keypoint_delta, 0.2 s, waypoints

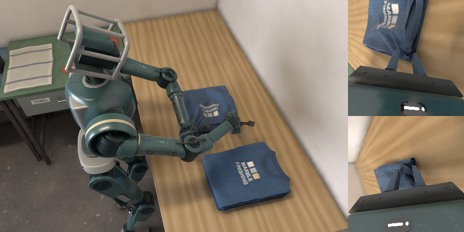R 291 1268 1033, 28 72 64, 16 62 -77, 33. L 77 1264 975, 23 71 66, 18 64 -75, 33. Base. Camera 2114, -2 76 65, 100 3 0

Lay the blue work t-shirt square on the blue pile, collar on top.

R503485484499498502500498502 L503483484500501500500502500 B500500500
